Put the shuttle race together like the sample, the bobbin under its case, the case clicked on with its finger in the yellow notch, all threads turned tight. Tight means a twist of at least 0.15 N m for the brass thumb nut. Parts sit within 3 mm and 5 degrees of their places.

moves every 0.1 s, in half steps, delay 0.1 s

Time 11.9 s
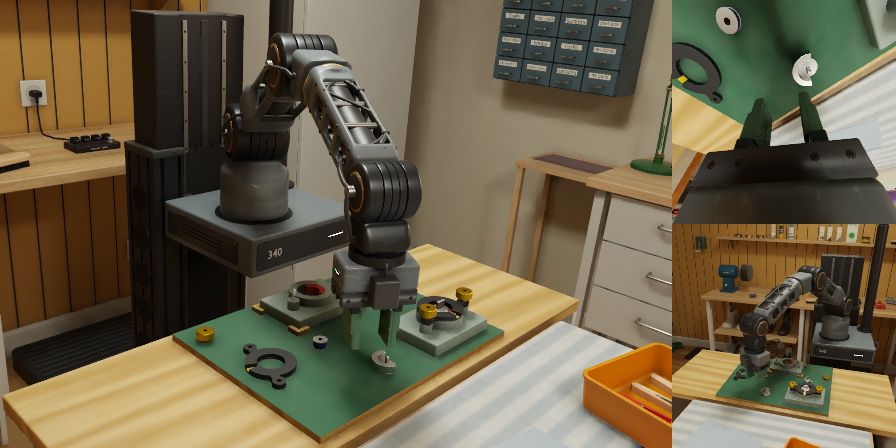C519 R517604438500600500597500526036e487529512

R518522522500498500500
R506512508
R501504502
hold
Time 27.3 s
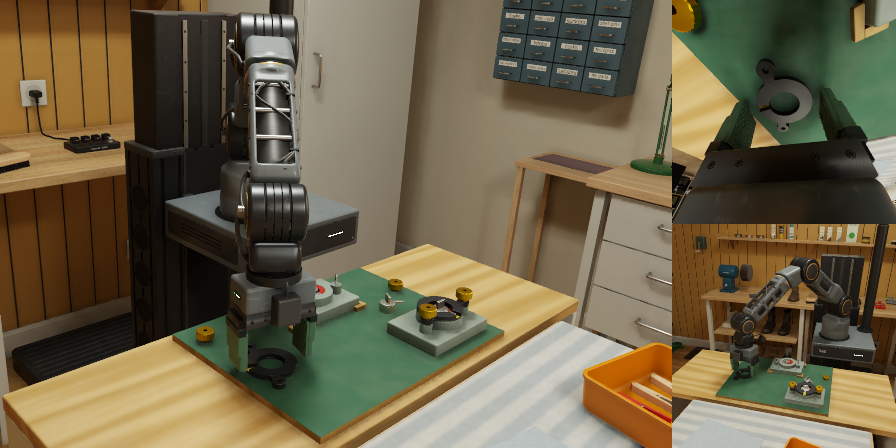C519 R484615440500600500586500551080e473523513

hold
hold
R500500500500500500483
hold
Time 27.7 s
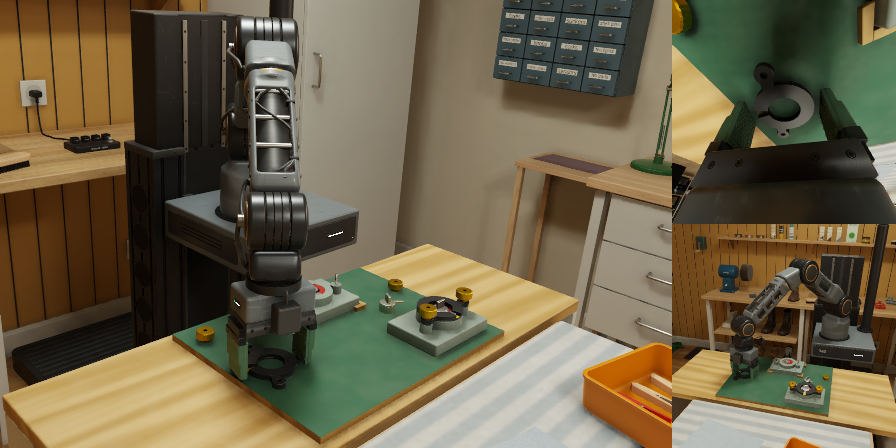C519 R484617440500600500586500551080e473524512

hold
hold
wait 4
R500496500
R501490502500498500500
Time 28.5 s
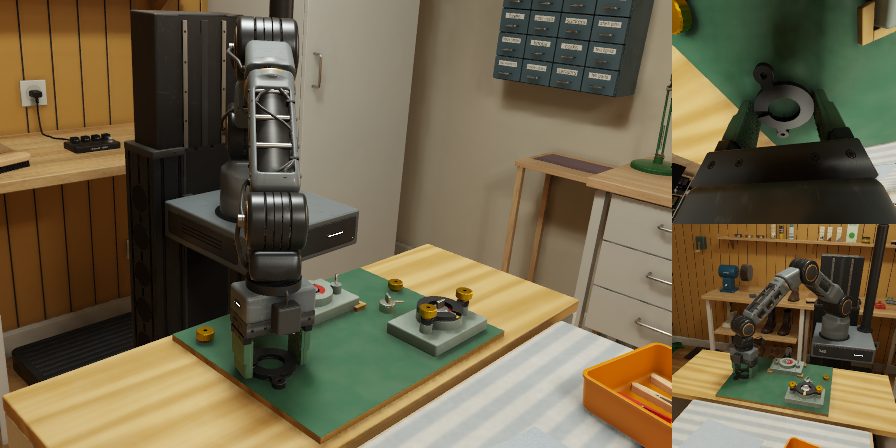C519 R484617440500600500586500551066e473524512

R502476506500492500500
R504462517500480500500
R511452539500452500500
R517446562500422500500
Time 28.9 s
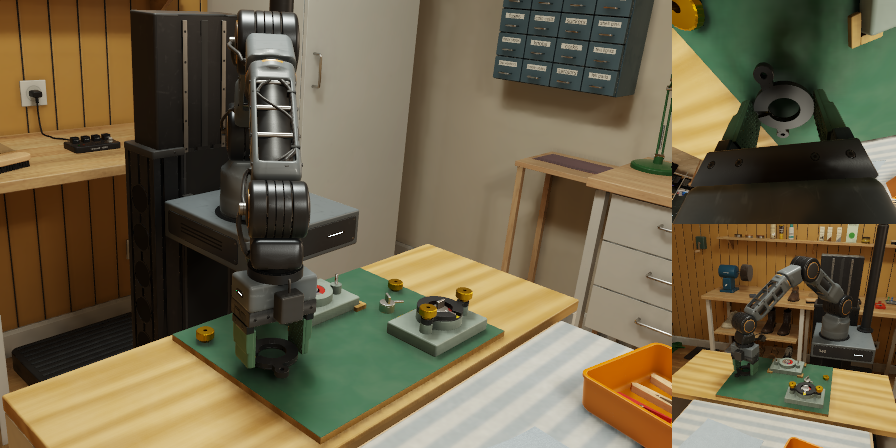C519 R485612441500600500582500557066e473521514

R521446581500402500500
R522452590502390499500
R524466591503386500500
R524478591501386502500
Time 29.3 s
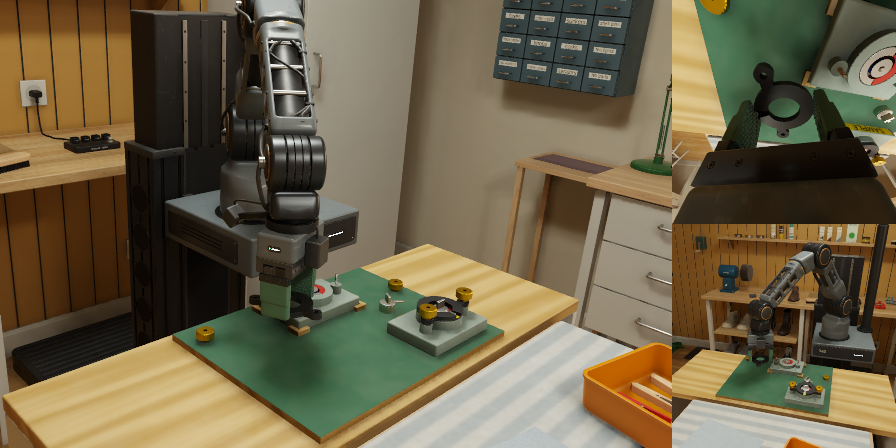C519 R489601457500600499528501596066e474508528

R524492591500388500500
R522500585502396499500
R517510564503420500500
R510516542501446502500
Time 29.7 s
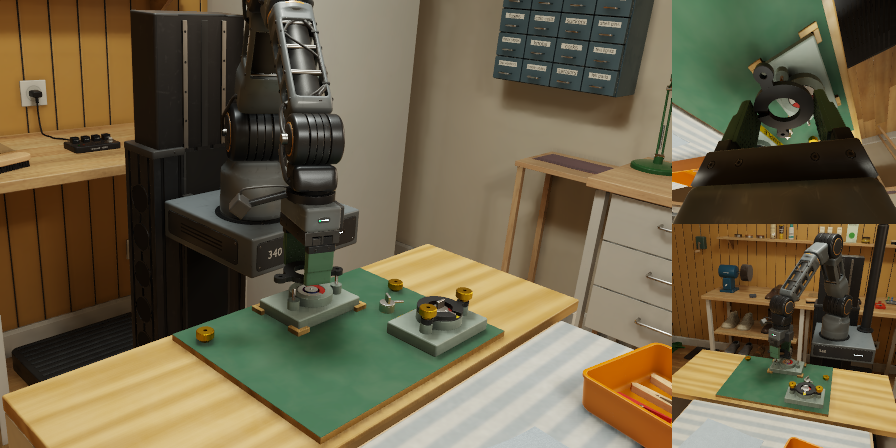C519 R494599477500600499449501586066e474499542

R505516521500472500500
R503510508
R501504502500498500500
hold
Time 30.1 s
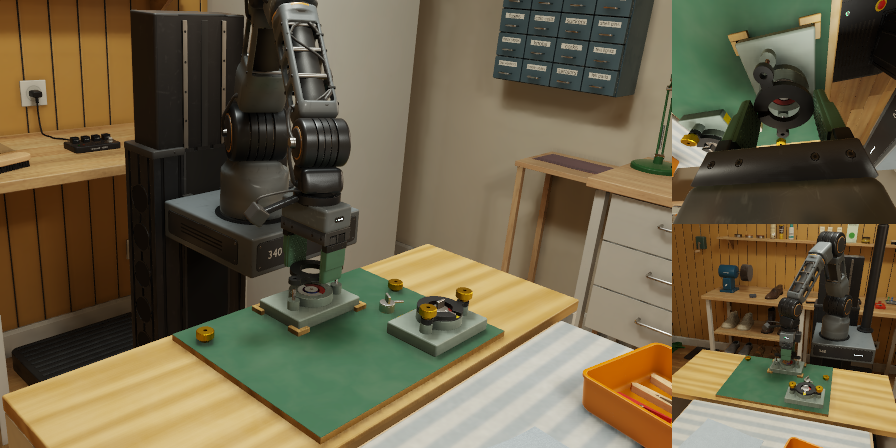C519 R496602482500600500429500570066e474498544

hold
R500504500
R498510501
R498516501
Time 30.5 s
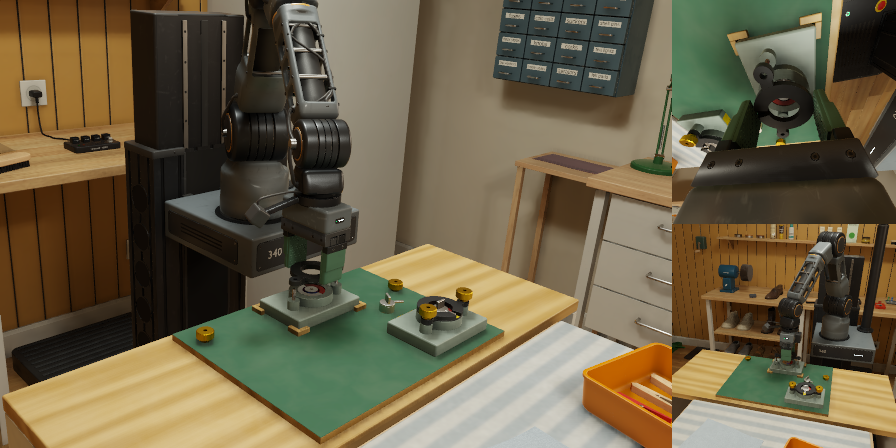C519 R496602482500600499428500570066e474498544

R500520500
R500520500
R500518500
R500512500
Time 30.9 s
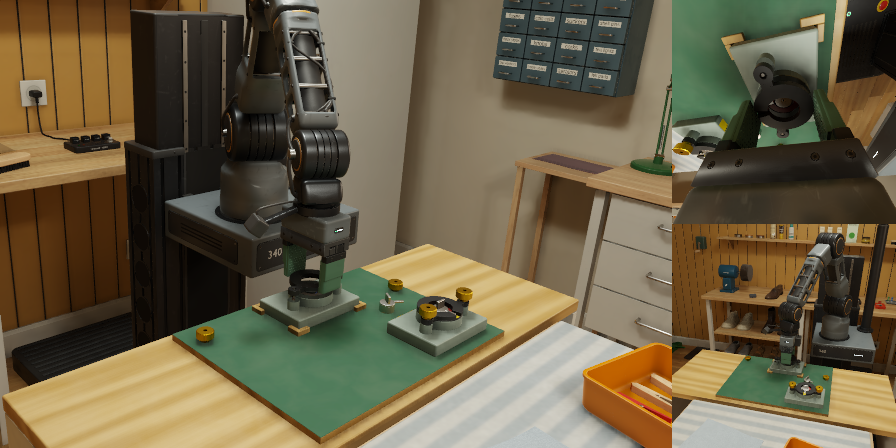C519 R496606483500600499429500570066e475500542

R500508500
R500504500
hold
hold
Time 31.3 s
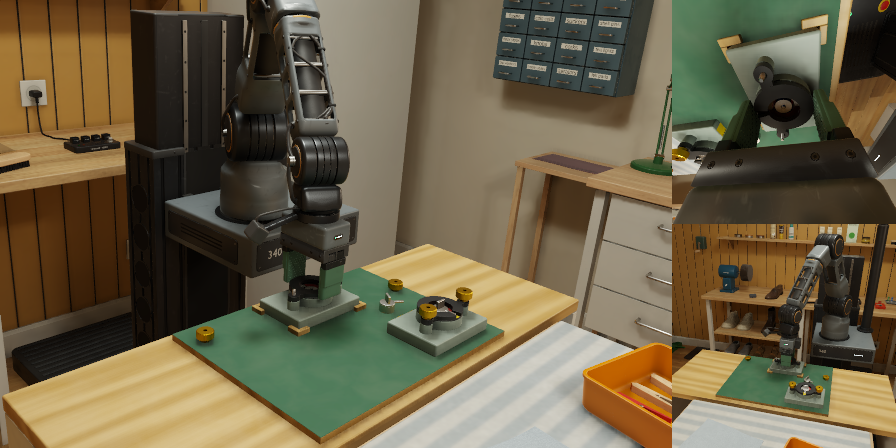C519 R496608482499600499429500570066e475500540

R500500500500500500510
R500500500500500500509
hold
hold
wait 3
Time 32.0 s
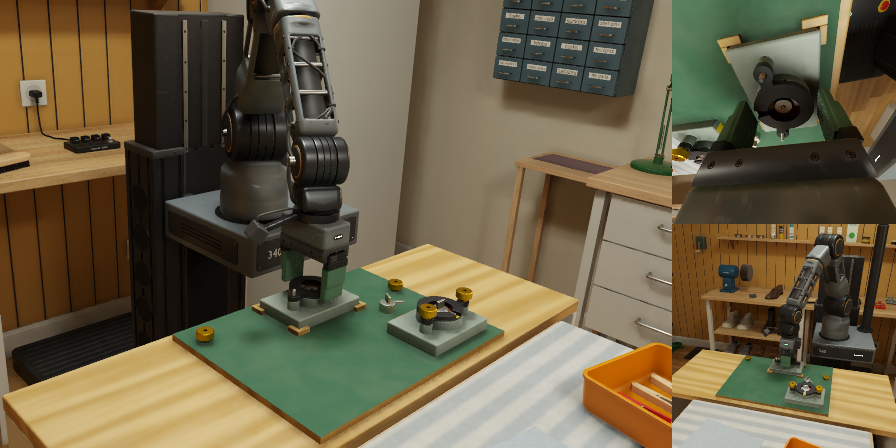C519 R496608483500600499429500570075e475500540

hold
R500498500
R500492500
R500478500
R503466500500496500460
R517458503500484500460
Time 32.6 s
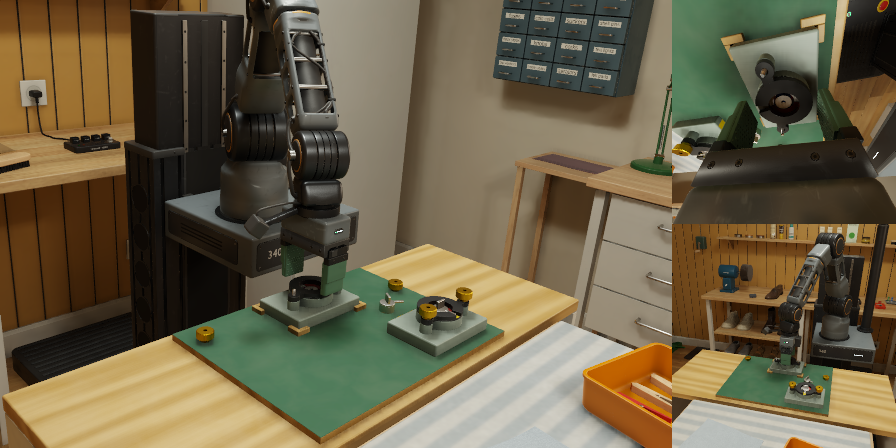C519 R496605483499600499428500570075e475500542

R532458504500470500460
R552470504500450500500
R570484504502432499500
R581494506502422499460
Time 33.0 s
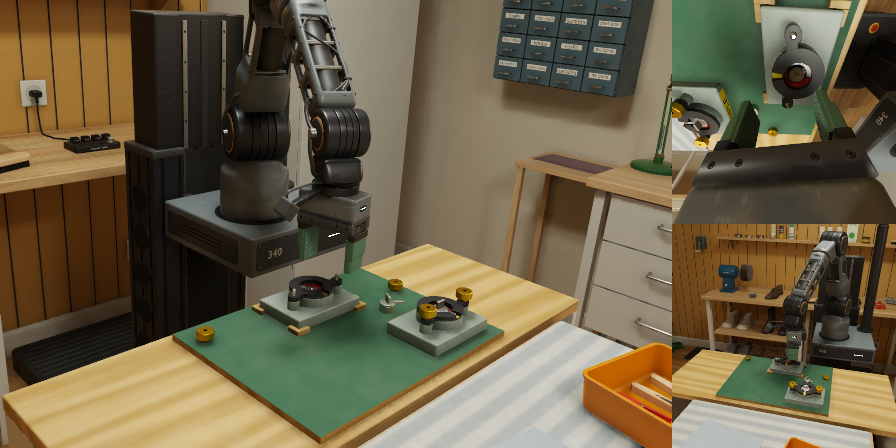C519 R504598483500600499411500546064e476498546

R582504508500422500460
R575522508500428500465
R565538508502436499500
R543544506502456499500
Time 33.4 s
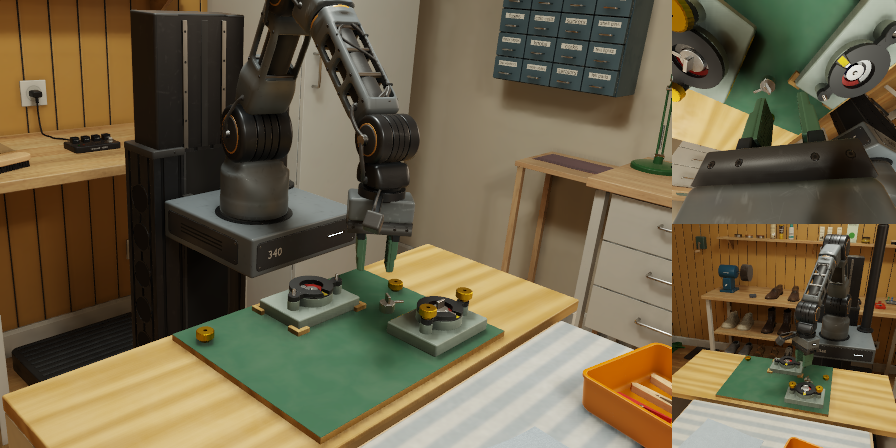C519 R521600485499600500400499492028e483501543

R524542503499476498500
R510530500499490498500
R502516499
hold
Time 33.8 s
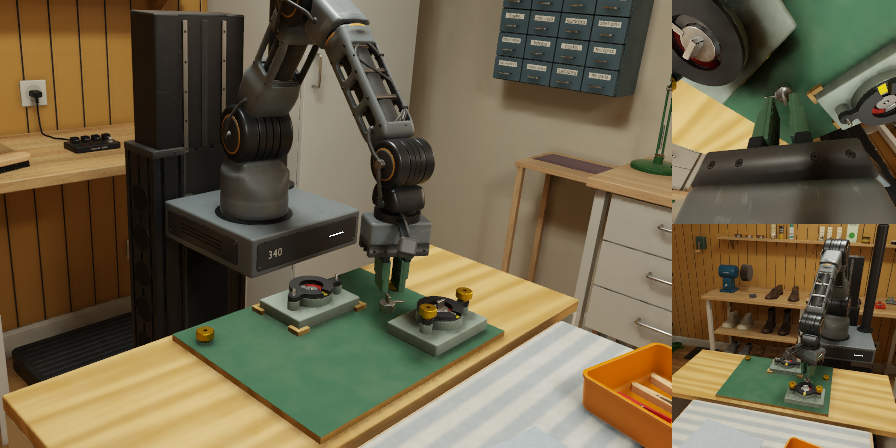C519 R526608485500600500403500475016e488504539

hold
R500500500500500500500
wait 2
R498506501
R500512503
R500516503500498500500
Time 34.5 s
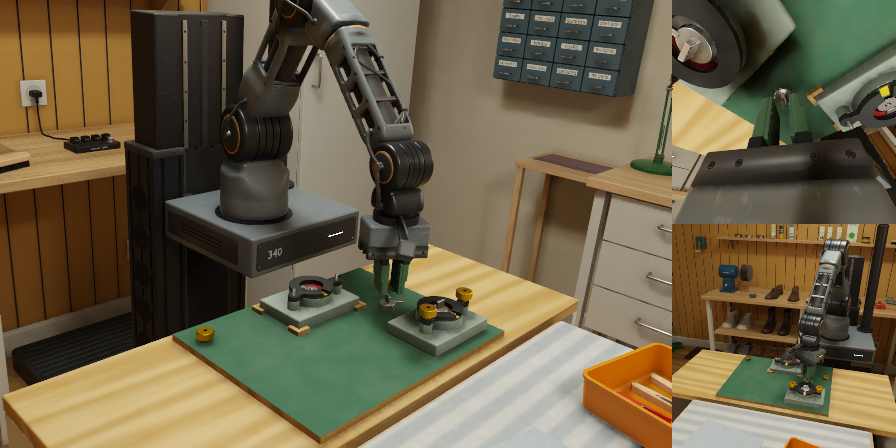C519 R526609485500600500403500475016e489505539

R500516500
R500514500
R500510500
hold
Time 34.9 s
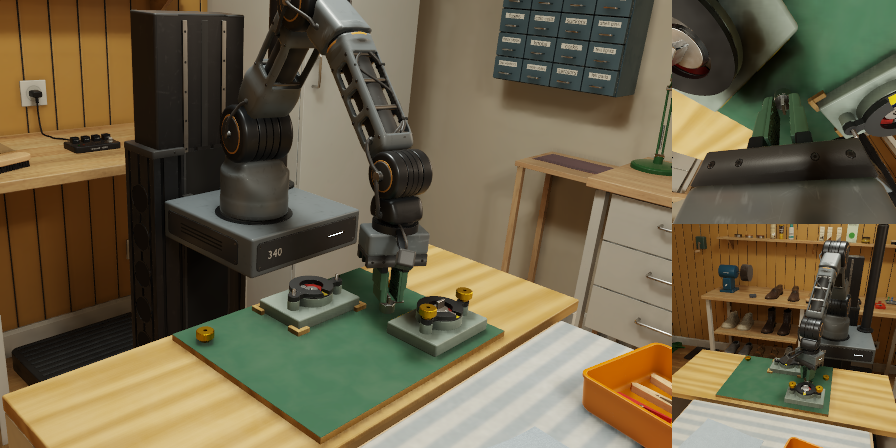C519 R526612486500600500403500475016e490506538

hold
R499500498500500500484
hold
hold
hold
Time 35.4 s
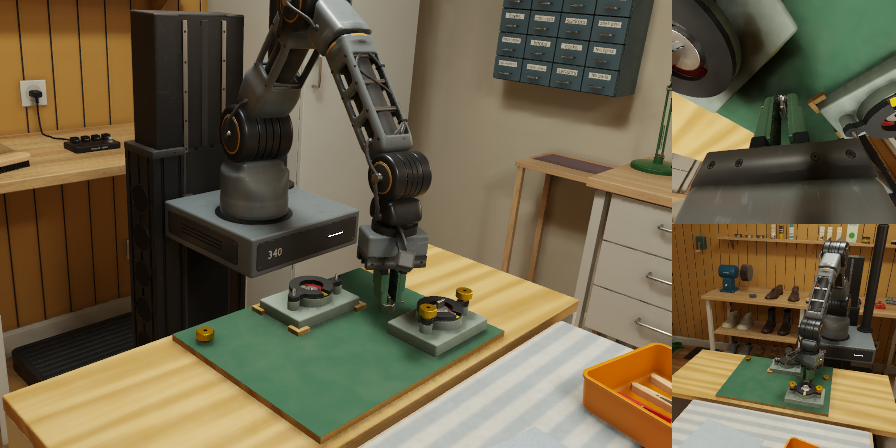C519 R526613486500600500403500475008e490506537

hold
hold
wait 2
R500496500
R500490500500502500500
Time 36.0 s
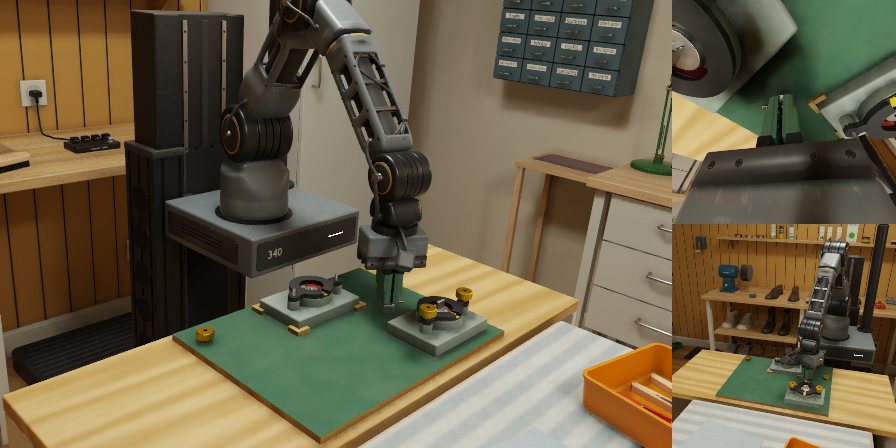C519 R526613486500600500403500475003e490506537

R493474500500510500500
R479458498500522500500
R449442494500548500500
R424436490500574500500
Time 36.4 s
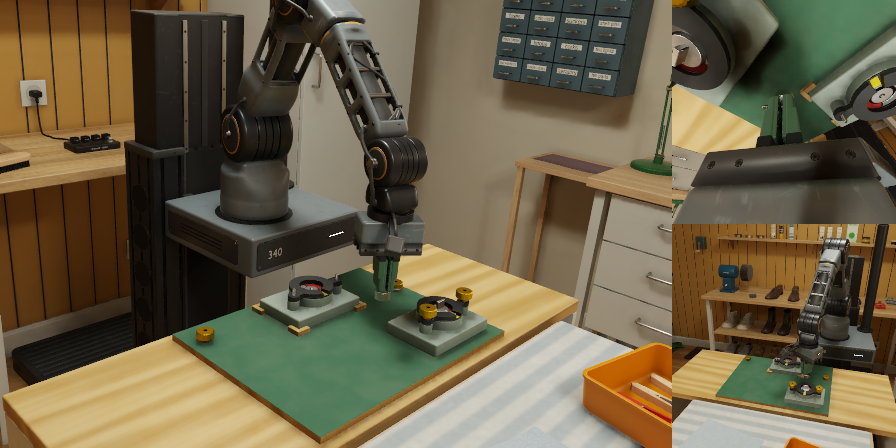C519 R522606485500600499401500487003e487504540

R405448491500594500500
R400468490501600502500
R413496491501586502500
R438516493501562502500
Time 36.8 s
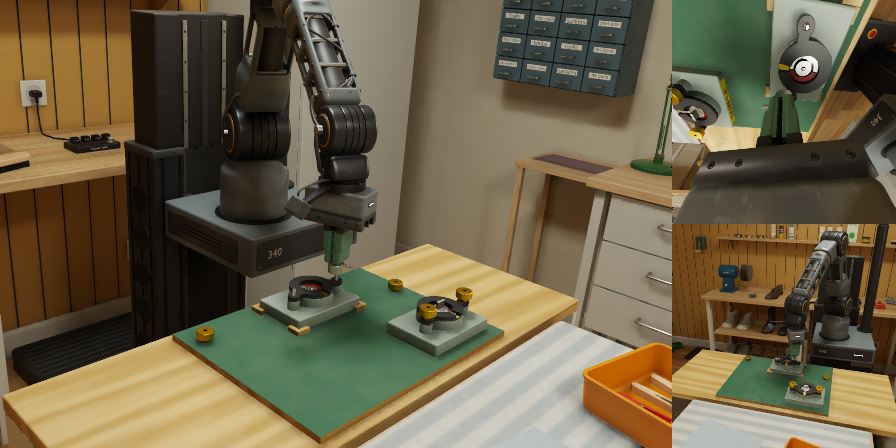C519 R502596483500600500414501552003e476498546

R466520497500536500500
R487512499
R497504500500502500500
hold
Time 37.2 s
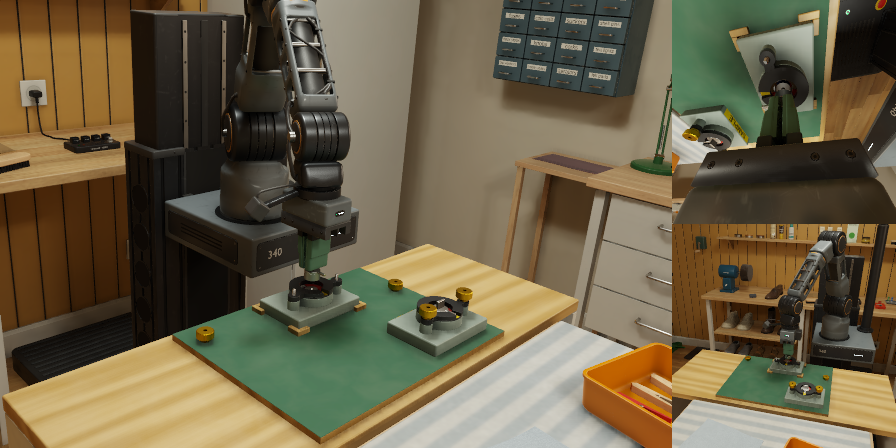C519 R496600483501600500428501570003e474498546

hold
hold
R502510503491500509500
R503516505483500517500
R506516505483500517500
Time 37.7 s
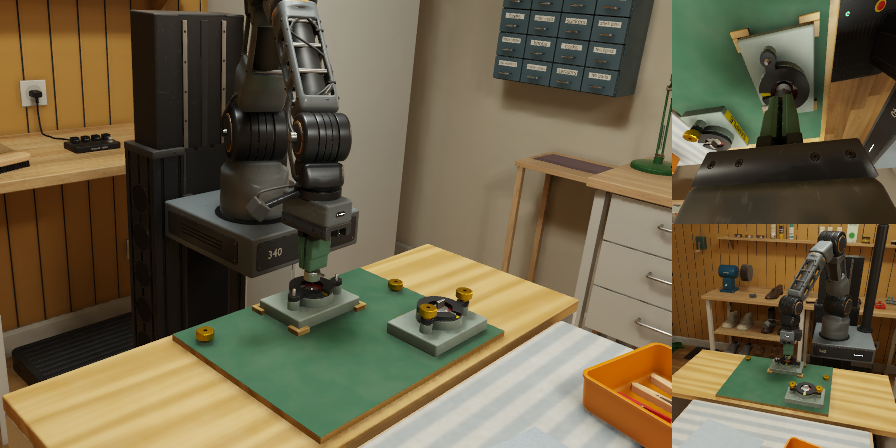C519 R496601483498600498428500570003e474498546

R504514502486500515500
R501512502
R500508500
hold
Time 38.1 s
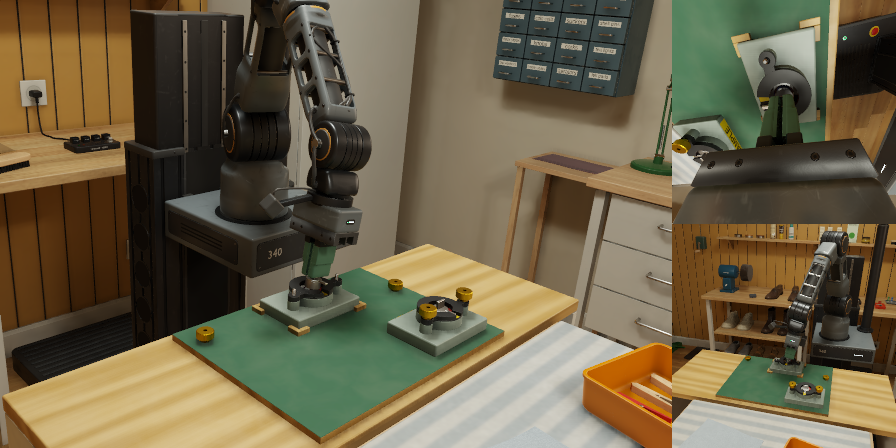C519 R497604484488598488429500570003e477498546

R499502498
R496500498504500495500
R495502496510500490500
R497502495514500485500
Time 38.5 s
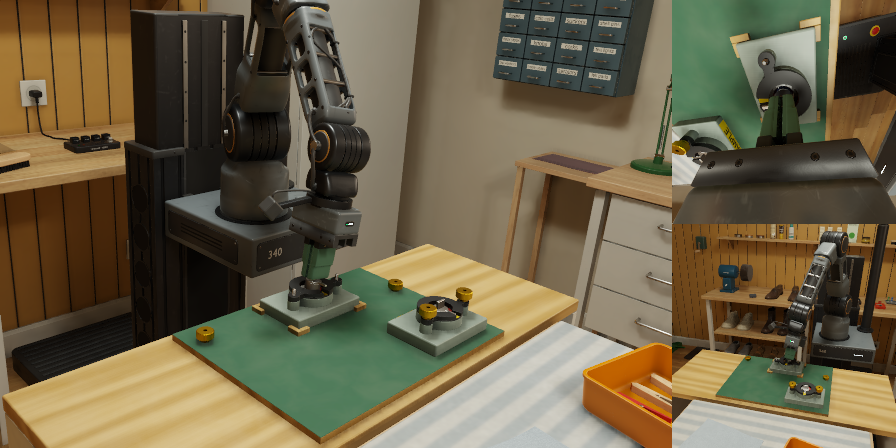C519 R497604483489599489428500570003e476498546

R498500497516500484500
R499502498512500489500
R500504500507500495500
R500504500503500498500
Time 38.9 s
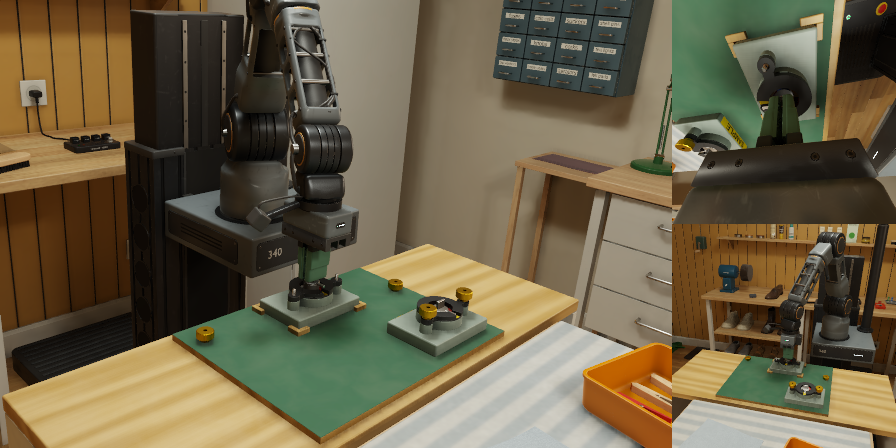C519 R496604483499600498428500570003e475499543

R500506500
hold
hold
R501500502
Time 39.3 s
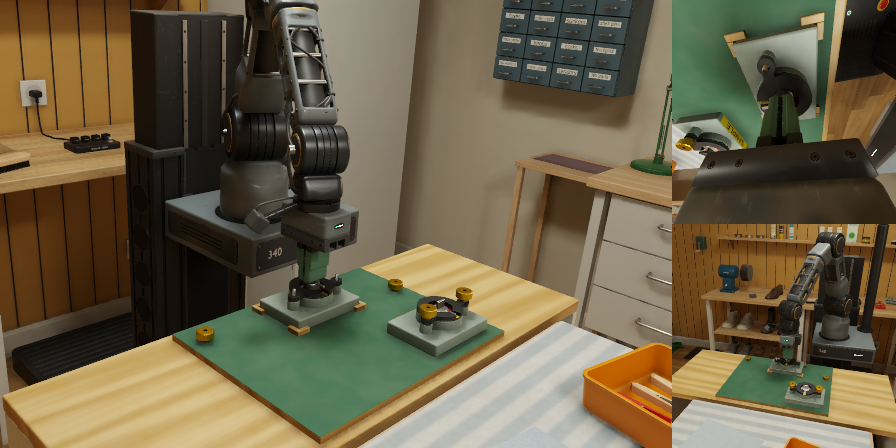C519 R496604482500600500428500570003e475499543

R501494502
R500486500
R500478500
R500480500
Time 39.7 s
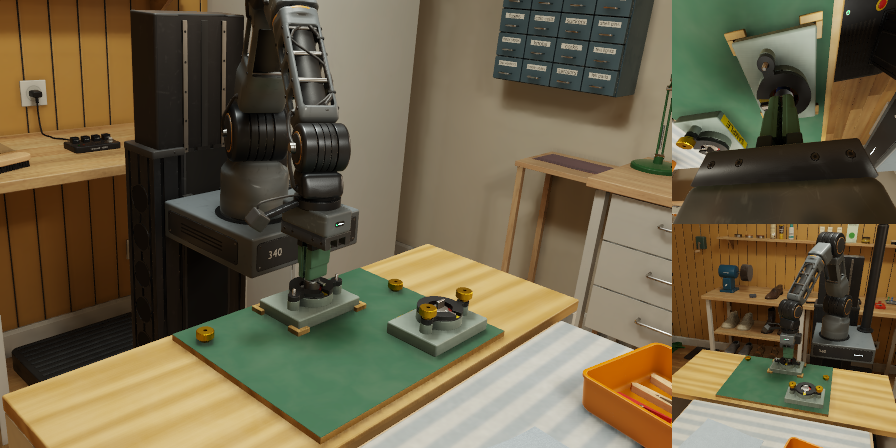C519 R496603483500600500428500570003e474499544

R500486500
hold
R500498500
hold
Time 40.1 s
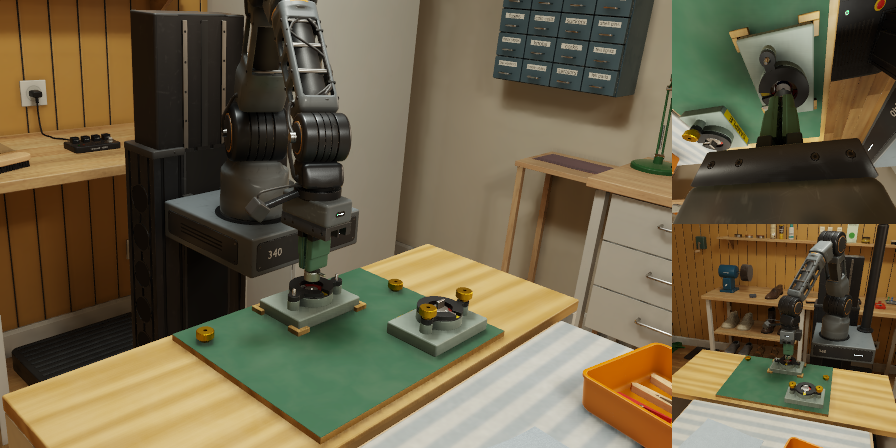C519 R496600483500600500428500570003e474498545

hold
R504508502491502509500
R505516504483502517500
R506516505483500517500
R502514503487498512500
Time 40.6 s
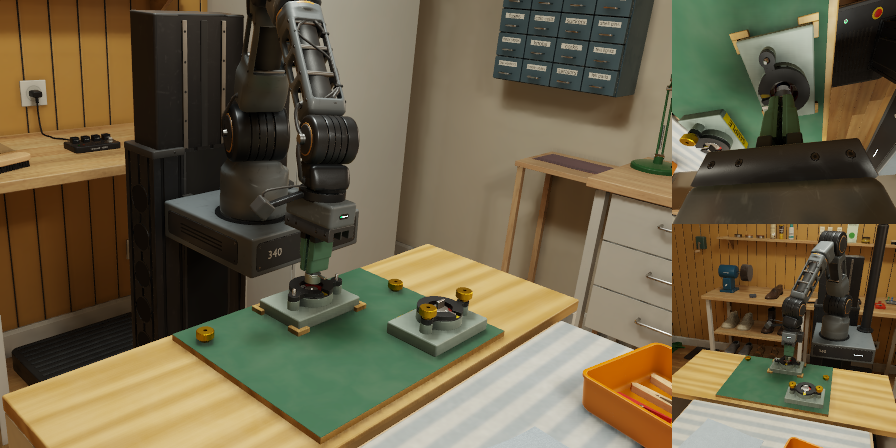C519 R497601483494600494429500570003e475498546

R500510500493500507500
R500508500497500502500
hold
R499502498
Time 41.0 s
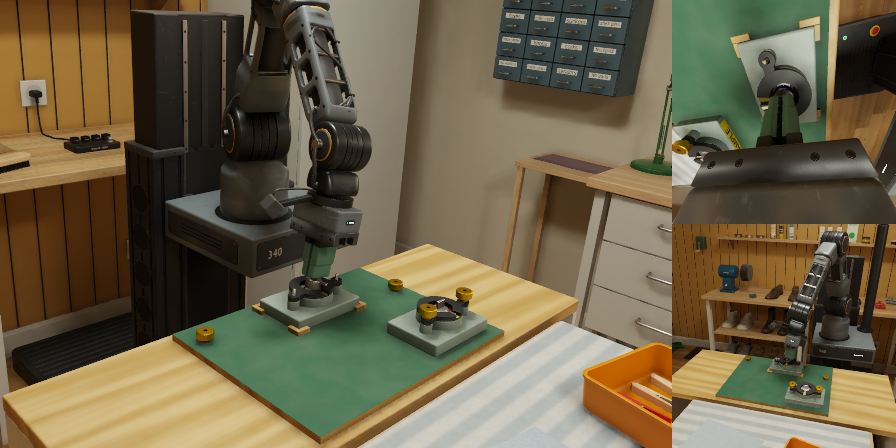C519 R497604483488598487429500570003e477498546

R498502497507500495500
R497502495512500489500
R495500496514500485500
R497500495514500485500
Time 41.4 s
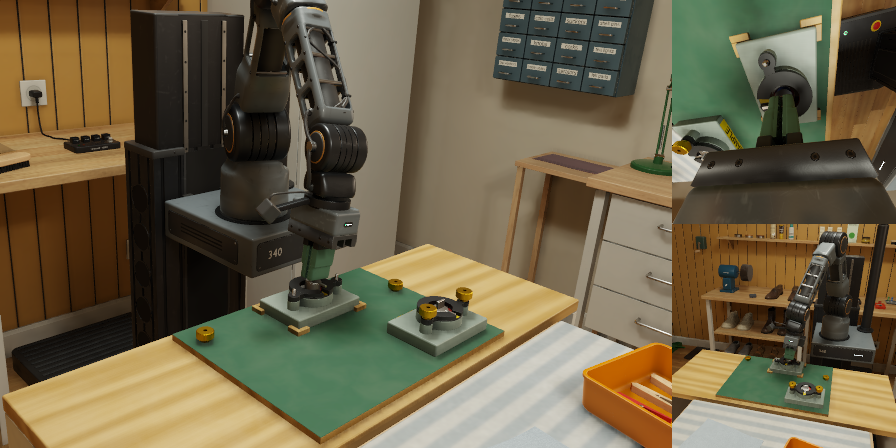C519 R497604483492599492429500570003e476498545

R499502498510500490500
R500504500507500495500
hold
R500502500
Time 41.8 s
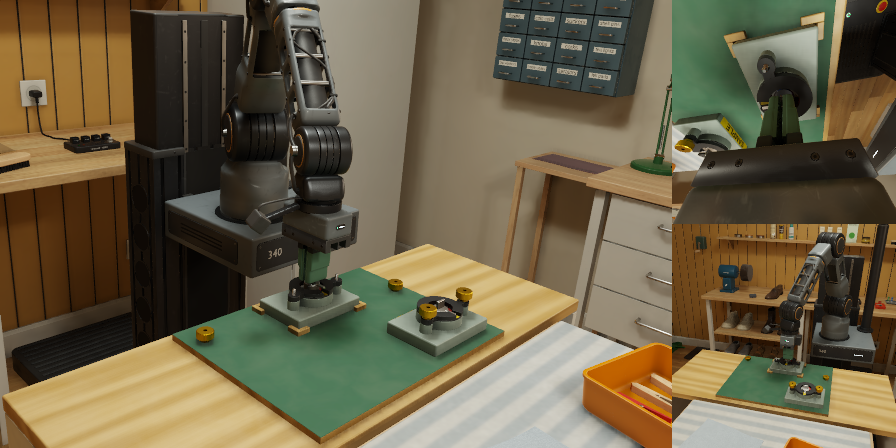C519 R496605483499600499429500570003e475499543

hold
hold
R500500500
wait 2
R500506500
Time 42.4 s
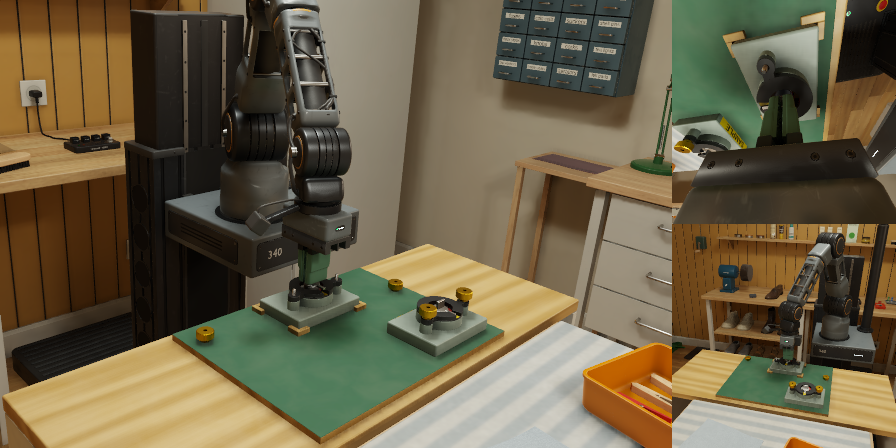C519 R496605483499600500429500570003e475499542

R500510500
R500514500
R500514500
R500518500
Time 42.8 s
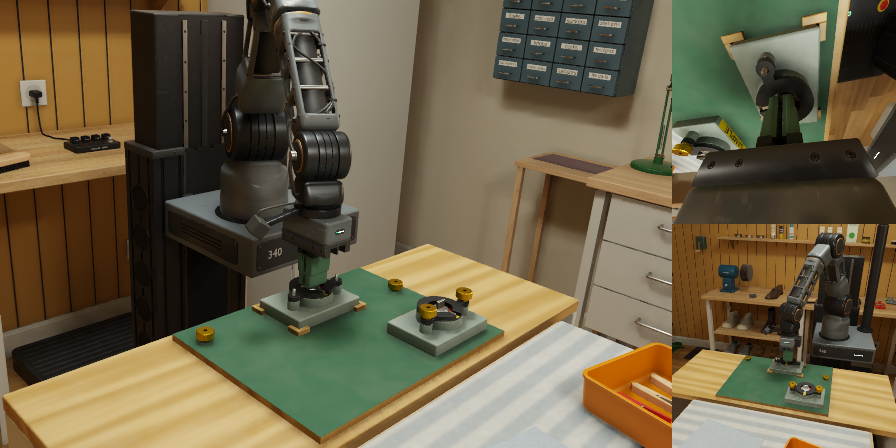C519 R496606483500600499429500570003e475500541

R500524500
R498526501
R500528500
hold
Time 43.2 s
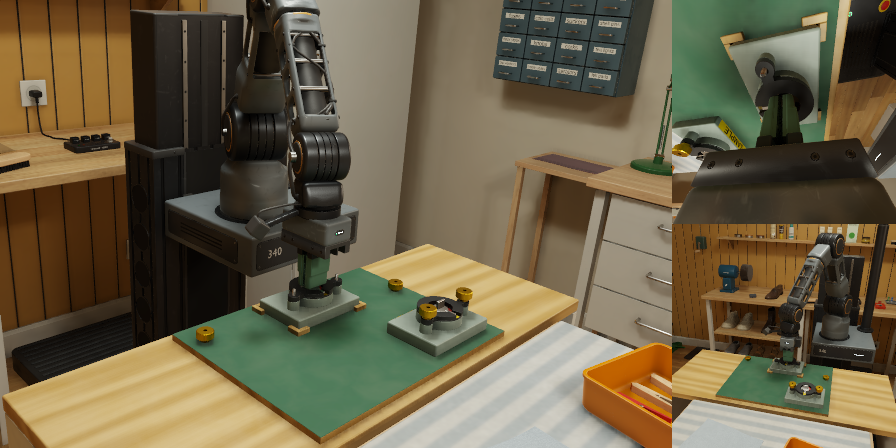C519 R496607483500600499429501570003e475500541

R500524500
R500516500
R500510500
R500502500
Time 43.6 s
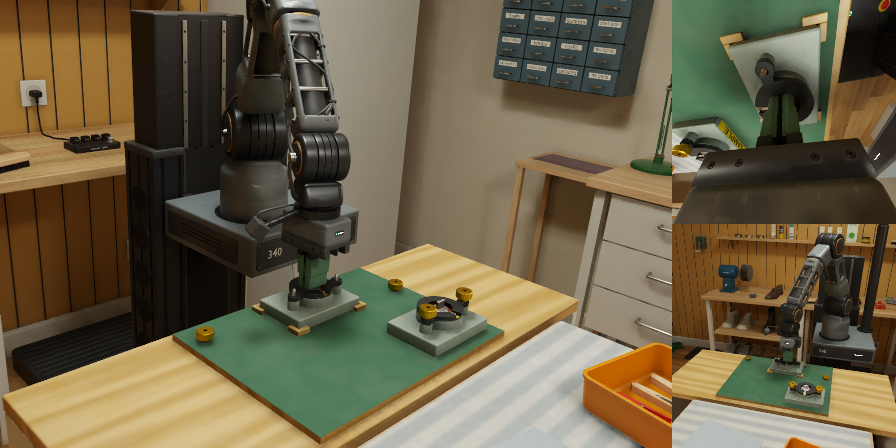C519 R496607483500600499429500570003e475500541

R500496500
R500494500
R500492500
hold
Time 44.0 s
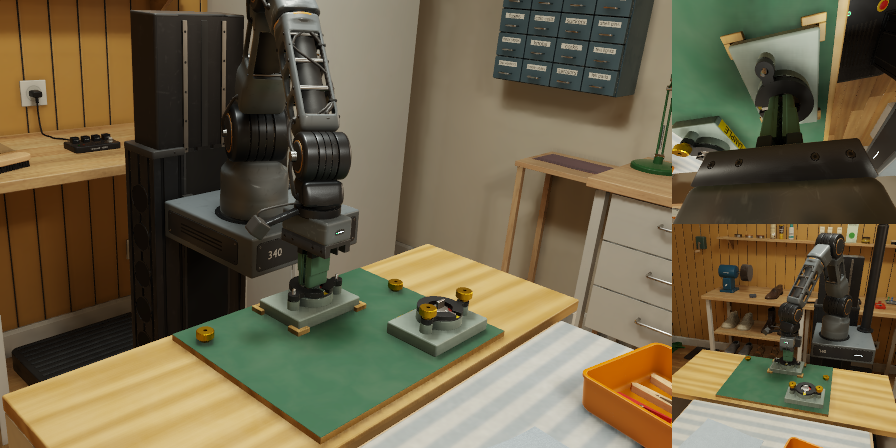C519 R496606483499600500429500570003e475500542

hold
hold
R500504500
R500508500
hold
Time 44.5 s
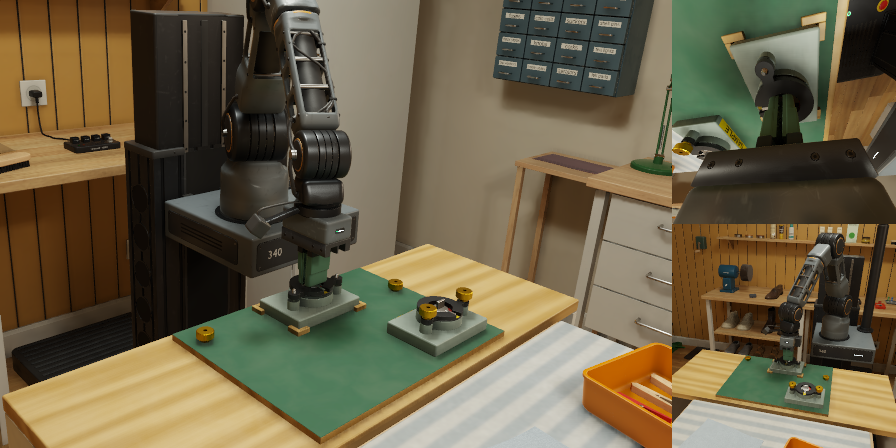C519 R496606483499600500429500570003e475500542

R500502500500500500511
hold
hold
hold
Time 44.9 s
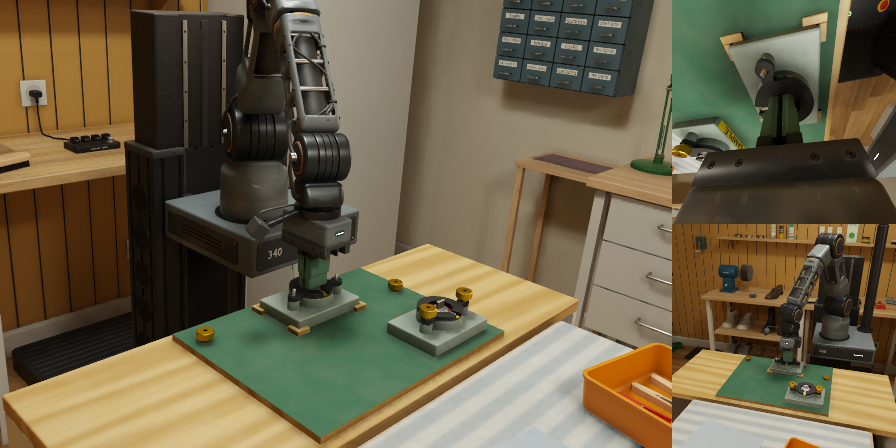C519 R496607483499600500429500570006e475500541

hold
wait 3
R500498500
R500492500
R495480496500502500500
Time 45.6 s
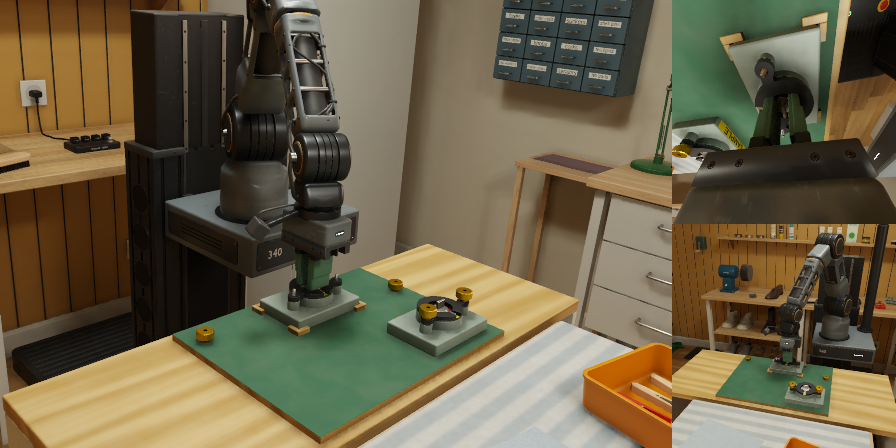C519 R496607483499600500429500570014e475500541

R487470489500506500523
R465470471500514500500
R441480451500522500500
R419498435500530500500
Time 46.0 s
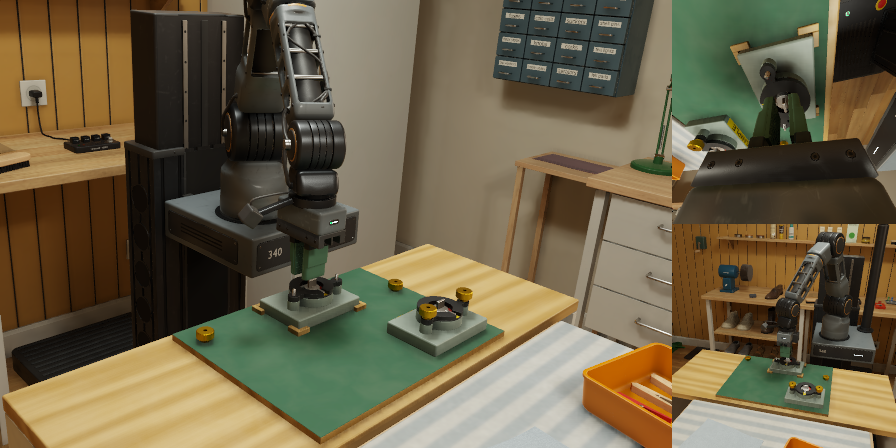C519 R492601480499600499432500574019e473499543

R407514424500534500500
R405526423500536500500
R410534426500534500500
R424538439498528501500
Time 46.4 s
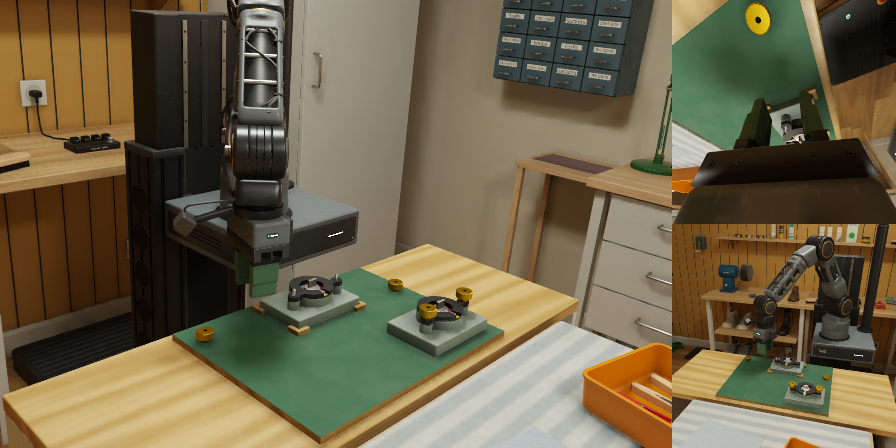C519 R474603465500600500452500588037e467504533

R442536453498522501500
R467524474498512501500
R487514489500506500500
hold
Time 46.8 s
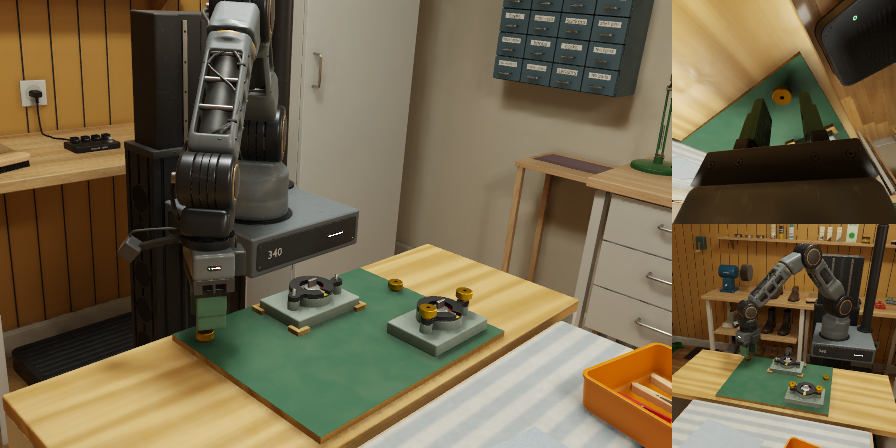C519 R461610454500600500467500594037e462511523

hold
hold
R500506500
R500512500
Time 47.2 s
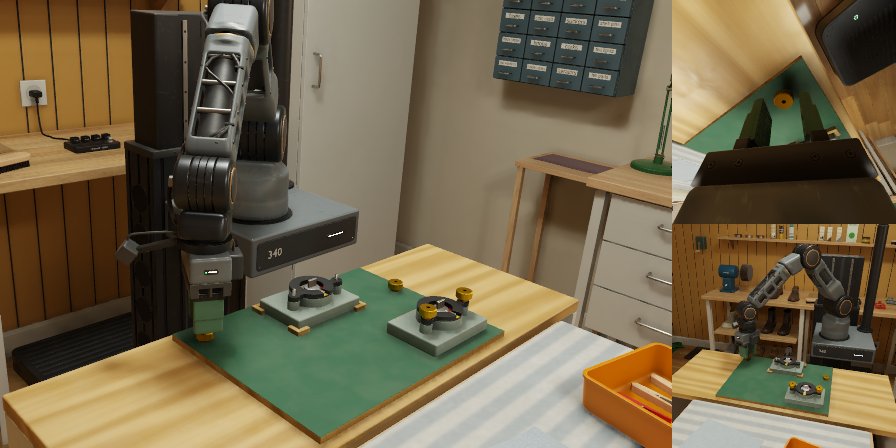C519 R460611454500600500468500595037e462511522

R500518500
R500518500
R500516500
R500510500
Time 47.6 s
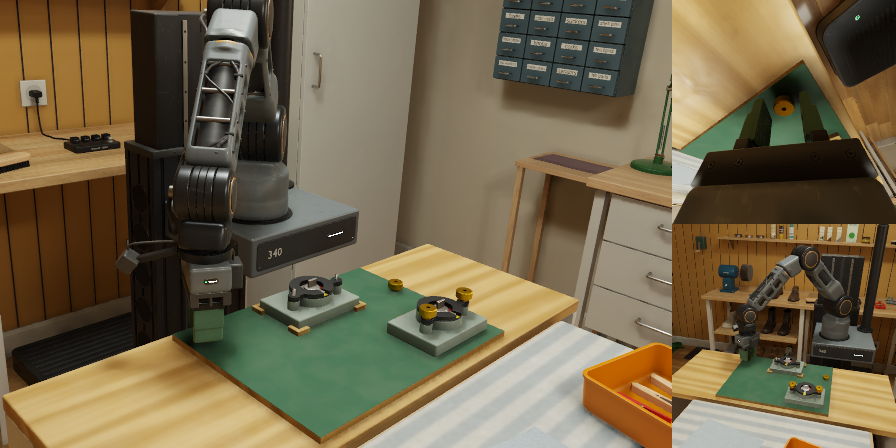C519 R460615454500600500468500595037e462513521

R500506500
hold
hold
R500498500500500500483
hold
